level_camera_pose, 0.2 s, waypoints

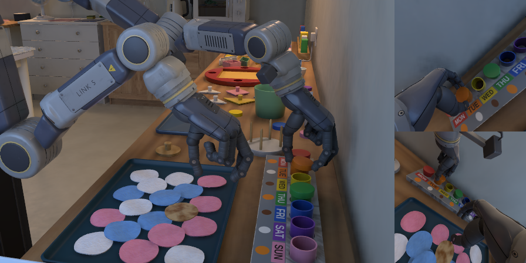R 31 302 629, 0 100 0, 98 0 -21, 48, tips 15 16 125, 23 78 125, 6 78 125, -10 41 66, -21 39 60. L 204 328 729, -12 99 3, -92 -13 37, 36, tips 15 -20 124, 23 -71 125, 7 -71 125, -10 -43 56, -22 -42 50. Base. Camera 384, 0 35 94, 100 1 0
R508575407500600500598500479048t500500500i500500500m500500500r500500500l500500500 L551582432488599503408487537036t500500500i500500500m500500500r500500500l500500500 B500500500

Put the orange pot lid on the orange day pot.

R508575408500600500598500479048 L550582433492600501407492537021t500488498i499506499m500507498
